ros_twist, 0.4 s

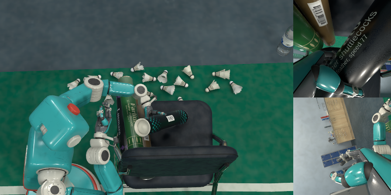R 272 96 951, -12 67 74, 39 71 -58, 20, tips 10 16 82, 15 46 83, 4 46 83, -7 26 44, -14 26 40. L 493 183 607, 79 -60 14, 36 63 69, 63, tips 11 8 81, 14 -65 82, 3 -65 83, -8 -64 81, -18 -65 70. Camera 355 -480 2087, 5 47 -88, 100 -6 2

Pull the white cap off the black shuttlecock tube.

right_twist: {linear: {x: -0.017, y: 0.019, z: -0.033}, angular: {x: 0.43, y: 0.44, z: 0.34}}
right_gripper: {position: 0.020}
right_thumb: {thumb_x: 0.000, thumb_y: 0.000, thumb_z: 0.000}
right_index: {index_x: 0.000, index_y: 0.000, index_z: 0.000}
right_middle: {middle_x: 0.000, middle_y: 0.000, middle_z: 0.000}
right_ring: {ring_x: 0.000, ring_y: 0.000, ring_z: 0.000}
right_little: {little_x: 0.000, little_y: 0.000, little_z: 0.000}
left_twist: {linear: {x: 0.000, y: 0.000, z: 0.000}, angular: {x: 0.00, y: 0.00, z: 0.00}}
left_gripper: {position: 0.048}
left_thumb: {thumb_x: 0.003, thumb_y: 0.000, thumb_z: 0.000}
left_index: {index_x: 0.001, index_y: -0.003, index_z: 0.002}
left_middle: {middle_x: 0.000, middle_y: 0.000, middle_z: 0.000}
left_ring: {ring_x: -0.003, ring_y: 0.001, ring_z: 0.002}
left_little: {little_x: 0.000, little_y: 0.000, little_z: 0.000}
